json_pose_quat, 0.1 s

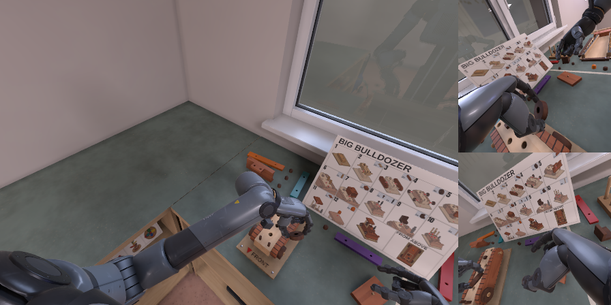R 442 -237 142, 18 85 -49, 84 -40 -37, 34, tips 17 12 123, 27 81 125, 6 44 75, -13 40 67. L 495 -19 128, -11 -26 -96, -62 77 -14, 22, tips 16 -20 123, 26 -72 125, 6 -45 63, -14 -43 57. Base. Head 24 42. Camera 127 34 728, 68 30 -67, 41 -91 0
{"right": {"position": [0.442, -0.237, 0.142], "rotation": [0.394, -0.776, -0.381, -0.313], "gripper": 0.034, "thumb": [0.017, 0.012, 0.123], "index": [0.027, 0.081, 0.125], "middle": [0.006, 0.044, 0.075], "ring": [-0.013, 0.040, 0.067]}, "left": {"position": [0.495, -0.019, 0.128], "rotation": [0.097, 0.320, -0.936, 0.108], "gripper": 0.022, "thumb": [0.016, -0.020, 0.123], "index": [0.026, -0.072, 0.125], "middle": [0.006, -0.045, 0.063], "ring": [-0.014, -0.043, 0.057]}, "base": [0.000, 0.000, 0.000], "head": [0.418, 0.732]}

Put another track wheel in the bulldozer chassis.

{"right": {"thumb": [0.017, 0.011, 0.123], "index": [0.026, 0.081, 0.125], "ring": [-0.013, 0.040, 0.066]}, "left": {"position": [0.519, 0.000, 0.128], "rotation": [0.149, 0.365, -0.908, 0.142], "gripper": 0.007, "thumb": [0.020, -0.036, 0.120], "index": [0.025, -0.056, 0.121], "middle": [0.006, -0.045, 0.064], "ring": [-0.013, -0.043, 0.057]}}
